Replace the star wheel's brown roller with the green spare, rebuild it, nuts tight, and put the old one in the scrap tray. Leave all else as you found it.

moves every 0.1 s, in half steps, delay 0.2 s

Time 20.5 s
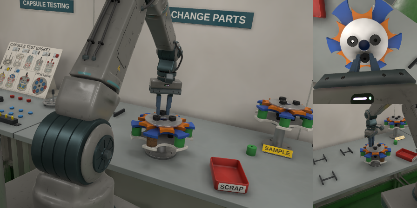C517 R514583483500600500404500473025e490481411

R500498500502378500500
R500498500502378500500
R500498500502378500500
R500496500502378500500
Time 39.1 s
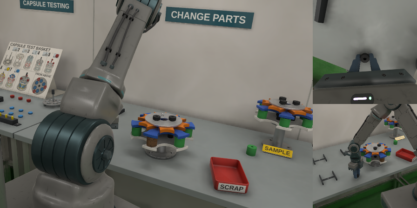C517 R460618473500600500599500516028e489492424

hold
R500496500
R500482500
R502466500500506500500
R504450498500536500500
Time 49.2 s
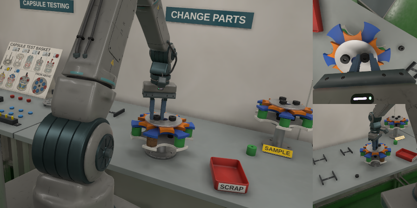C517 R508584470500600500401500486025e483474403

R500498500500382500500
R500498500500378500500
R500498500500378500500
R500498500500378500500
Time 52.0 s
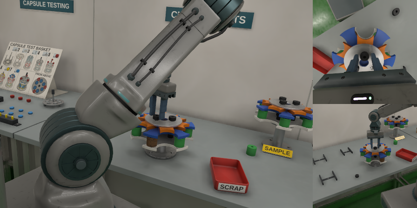C517 R508583470500600500429500570036e528490391

R500502498500550500500
R498502500500596502500
R498502500498618502500
R500500500498622502500
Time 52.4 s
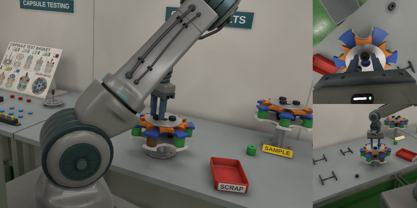C517 R508583470500600500458500591036e524487391

R500500500498622500500e458476508
R500500498498622500500
R500502498498622502500
R500500500500622502500
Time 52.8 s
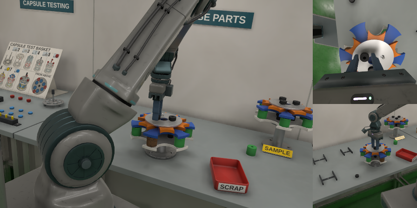C517 R508583470500600500544500590036e515482393

R500500500500622500500
R500500500498622500500
R500500500498622502500e468490510
R500500500498622500500
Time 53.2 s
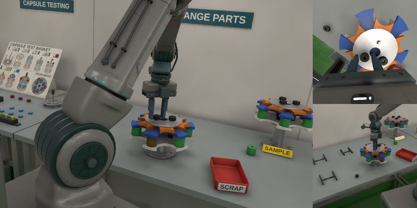C517 R508583470500600500598500522036e505478395

R500500498498622500500
R498500500500622500500
R500502500500622500500
R500500500500622500500e476496508
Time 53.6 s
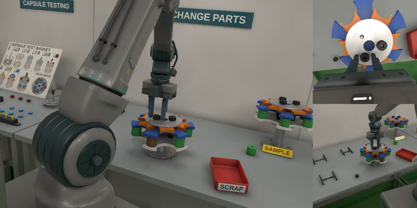C517 R508583470500600500578500437036e498476398

R500500500500622500500
R502502498500622500500
R500502500500622500500
R500500500500622502500
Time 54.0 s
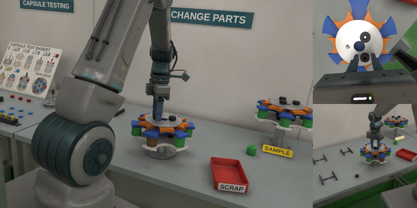C517 R508583470500600500500500400036e493475399

R500498500500622502500
R500500498498622500500
R500500500498622500500e478500508
R500500500500614500500
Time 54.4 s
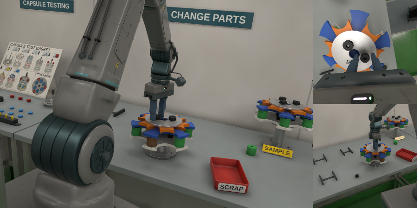C517 R508583470500600500422500438036e487475401

R502500498500572500500
R500500500500528500500
hold
R500500500
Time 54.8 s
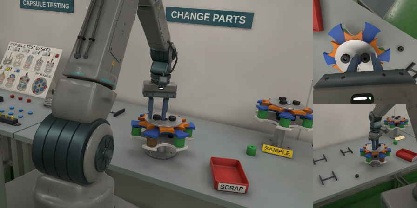C517 R508583470500600500401500488036e484475402

R500500498500498500464
hold
R500500500
hold
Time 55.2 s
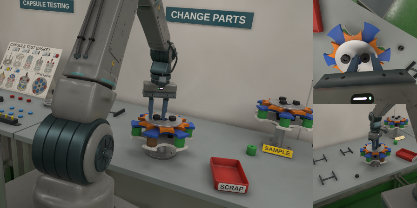C517 R508583470500600500401500487025e484475402

R500500500500492498500
R500500500500450498500
R500500500500406500500
R500498500500382500500
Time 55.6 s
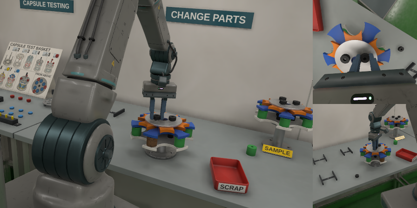C517 R508583470500600500404500473025e485475402

R500498500500378500500
R500498500502378500500
R500498500502378500500e532500488
R500498500502378500500
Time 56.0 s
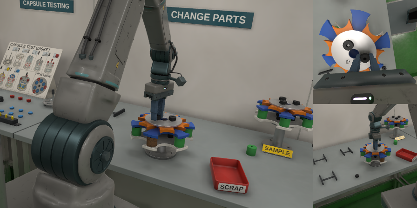C517 R508583470500600500458500409025e489475400

R498498500502378500500
R498496500502378500500
R498496500502376500500
R498496500502376500500
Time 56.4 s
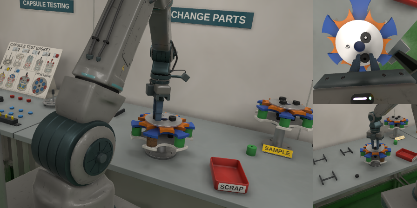C517 R508583470500600499545499411025e496475399

R498496500502378500500
R500496498502378502500e538508486
R500496498502378502500
R500494498502378500500
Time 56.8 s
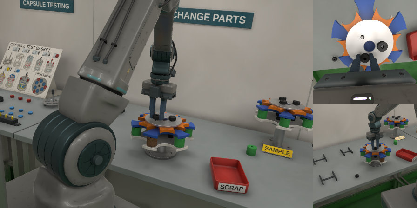C517 R508584470501600499598499480025e502477397

R500494498502378500500
R500494500502378500500e542516486
R500494500502378500500
R500492500502378500500
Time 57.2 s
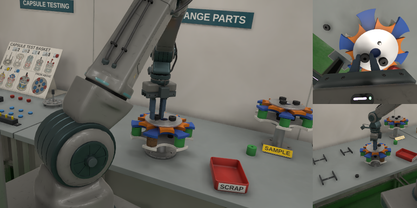C517 R508584470500600499577500564025e510480395

R502492500502378500500
R502492500502378500500
R502492500504378500500e548526486
R502490502504378500500e550530486
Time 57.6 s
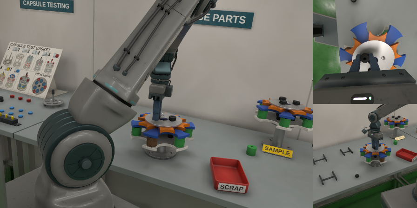C517 R508584470500600499499501600025e519484393

R502490502504386500500e544528488
R502490502504428500500e526518492
R502490502504472500511
hold
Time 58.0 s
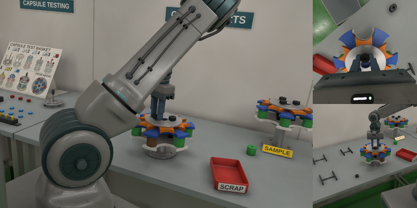C517 R508584469500600499431501572025e528490391

R500498500500508500500
R498504500500550500500
R498502500500596500500
R498500498498618502500
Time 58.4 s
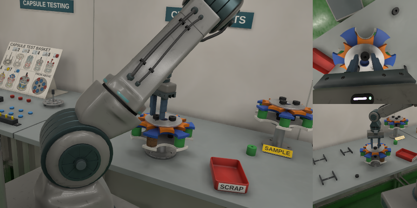C517 R509583470500600500440500580036e526489391

R500502500498622502500
R502502500498622502500e460476508
R500500498500622500500
R498500498500622500500
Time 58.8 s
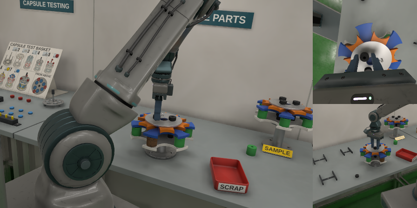C517 R508583470500600500523500597036e517482393

R498500500498622502500
R500500500498622502500e466488510
R502502500498622500500
R500502500498622500500
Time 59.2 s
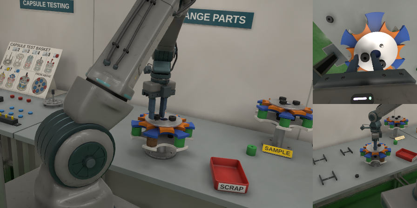C517 R508583470500600500590500543036e508478395

R498500500500622500500
R500500500500622500500
R502500498500622500500
R500500500498622502500e476494508
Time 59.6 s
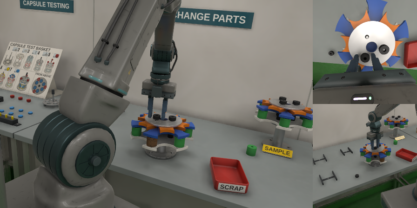C517 R508583470500600500590500456036e500476397

R500500500498622502500
R502500498500622500500
R500500500500622500500
R498500500500622500500
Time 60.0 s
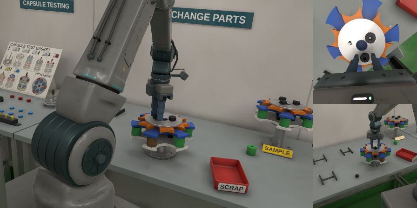C517 R509583470500600500522500402036e494475399

R500502500498622500500e478498508
R500500498498622500500
R502500498500622500500
R500500500500622500500
